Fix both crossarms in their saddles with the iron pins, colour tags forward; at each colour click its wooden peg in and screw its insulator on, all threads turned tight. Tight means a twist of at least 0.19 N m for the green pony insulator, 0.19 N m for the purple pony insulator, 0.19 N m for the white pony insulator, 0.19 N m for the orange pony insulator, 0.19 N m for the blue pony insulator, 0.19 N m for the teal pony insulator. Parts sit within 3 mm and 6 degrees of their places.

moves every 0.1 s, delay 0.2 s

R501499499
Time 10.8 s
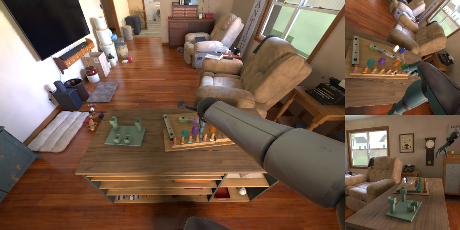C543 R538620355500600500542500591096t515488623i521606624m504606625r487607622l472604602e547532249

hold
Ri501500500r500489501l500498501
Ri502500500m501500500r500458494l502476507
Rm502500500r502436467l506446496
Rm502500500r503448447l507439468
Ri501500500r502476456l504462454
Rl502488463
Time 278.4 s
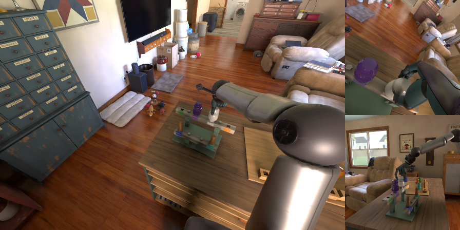C543 R561626392497600501559500580040t516519624i525573626m506575626r490542556l478541551e557544283

R500499497499569499500t500513498i499494499m500493498
R500499497499560500500t499500500i500501500m500501500
R499499497499534500500t500498500i500503500m501503500
R499499497499501499500t500496500i500505500m500504500e501503503
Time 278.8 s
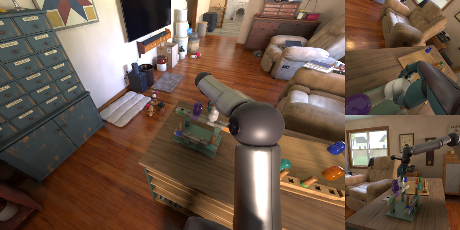C543 R562626392499600502599501513041t517518625i525573626m506575626r490543556l478541551e545553297

R500499497500469499500m500504500
R501498497501446499500
R501499498501434500500i500502500m500499500r500499501l500499501
R499499498501428499500t499500500i499501500r500500503l501498503
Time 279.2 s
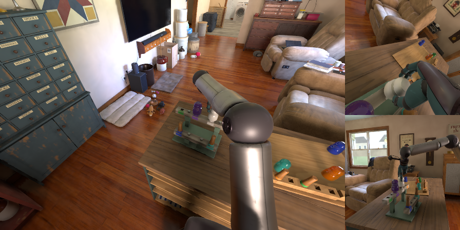C543 R562626392499600501599501512050t516514625i525578626m506580626r490543556l478541551e543556300

R499499498501429499500i499500500r500499505l501498505
R499499498501432499500t499501500r500499503
R500499498502435500500r500497504e559498479
R500499499502438500500r500499504l500500502
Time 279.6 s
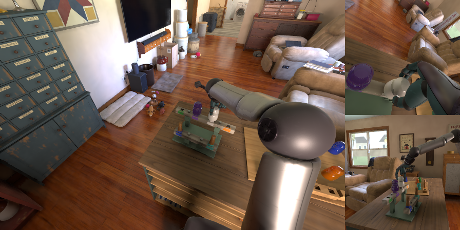C543 R562627392499600500562501578050t516514625i524579626m506579626r490542560l479539555e552545287

R501498499502440500500r500499505
R501496500502439500500r500500502l500500502e586537502
R501495500503436501500r500500502l500500502
R503495500503437501500t500505500i500494500m500494500l500500502
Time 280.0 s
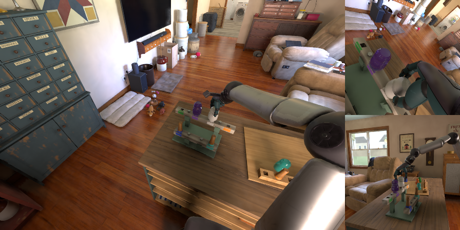C543 R561627392500600499497501600049t515515625i524579626m506579626r490540565l479539557e572546281

R503495499503443502500
Rt499500500i500494500m500494500
R501498498501495502500t500508498i499496499m500495498
R501498498500526501500t501526493i498488497m500488495r500500497l501500498
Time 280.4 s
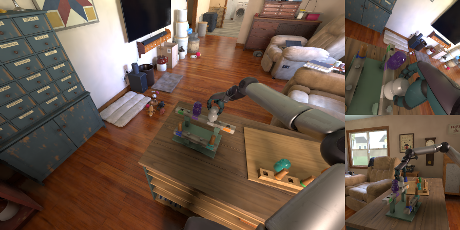C543 R561626392500600501435499576044t516516625i524575626m506576626r490540566l478539559e596563285

R500499498499549501500t503542486i498481495m499482493
R500499499499560500500t504544484i498479494m499479492r500500497l501501497
R500499499500563500500t505543484i498477494m500478492r500500497
R501499499500563500500t505540486i497479494r500500497l501500498
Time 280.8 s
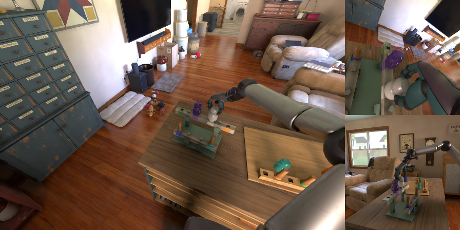C543 R561627392499600500457499590040t515519624i524574625m506575625r490540564l479539557e594559284

R502499498501562501500t505536488i497481495m500480493r500500497l500500498e420475502
R502498498501562501500t504532491i497483496m499483495r500500497l500500498
R502498498500564500500t504528493i497485497m499485496l500500498
R502498498500568500500t503525494i497487497m500486496r500501497l500501498
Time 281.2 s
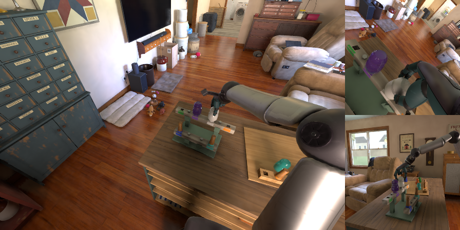C543 R561627392498600500526500597040t515519624i525573625m506575625r490540560l479540555e568545281

R501498499499572499500t503523494i498487497m500487496l500501498
R501499498499574499500t502522495i498488497m500488496l500501498e462534547
R500499498499569499500t500511498i499494499m500494498l500500499
R499498498499561499500t499500500i499500500m500500501r500499501l500499501
